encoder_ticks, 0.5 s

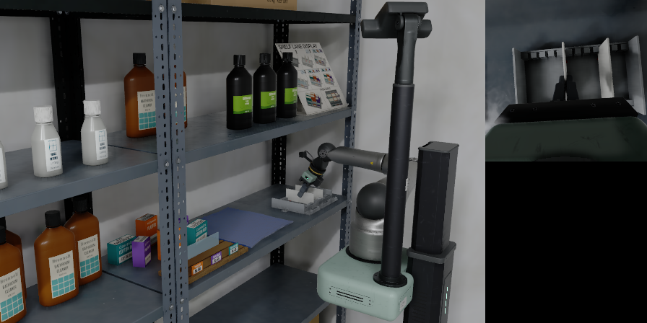R joints 93 89 92 92 92 -62 -1, 528 -428 903, 50 0 -86, 0 -100 0, 3. Torso joints 519. Base. Camera -512 1464 1554, 56 -79 -23, -82 -58 0
3107,3057,3100,3091,3095,1339,2032,3,519,0,0,2048

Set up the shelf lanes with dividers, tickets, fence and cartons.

3107,3060,3098,3090,3096,1341,2024,16,519,0,0,2048
